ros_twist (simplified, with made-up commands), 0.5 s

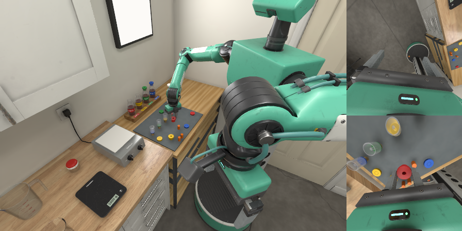R 407 -327 126, 0 0 -100, -97 -26 0, 40. L 542 450 588, 0 0 -100, 0 -100 0, 110. Base. Camera 689 583 932, -23 -74 -64, -95 30 -1

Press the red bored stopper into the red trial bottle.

right_twist: {linear: {x: 0.153, y: -0.142, z: 0.101}, angular: {x: -0.01, y: 0.00, z: 0.22}}
right_gripper: {position: 0.030}
left_twist: {linear: {x: 0.000, y: -0.001, z: 0.000}, angular: {x: 0.00, y: 0.00, z: 0.00}}
left_gripper: {position: 0.110}
cmd_vel: {linear: {x: 0.000, y: 0.000}, angular: {z: 0.000}}
